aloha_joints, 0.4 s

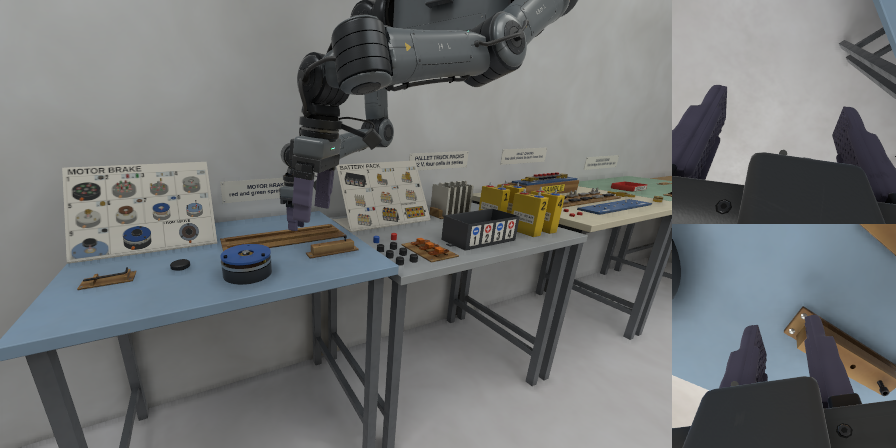R joints -11 -3 3 98 29 -85 40, 351 -291 942, 1 0 -100, -96 -30 -1, 32. L joints 52 -6 -26 38 -76 -67 28, 588 6 1095, 3 -12 -99, -94 -34 1, 82. Torso joints 701. Base. Camera 984 382 1238, -74 -60 -31, -63 78 0
[0.912, -0.105, -0.457, 0.666, -1.330, -1.161, 0.482, 0.87, -0.200, -0.051, 0.059, 1.709, 0.504, -1.486, 0.699, 0.34, 0.701, 0.000, 0.000, 0.000]

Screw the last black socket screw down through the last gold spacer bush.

[0.912, -0.105, -0.458, 0.667, -1.329, -1.161, 0.482, 0.87, -0.456, -0.016, -0.099, 1.899, 0.412, -1.430, 0.571, 0.34, 0.701, 0.000, 0.000, 0.000]
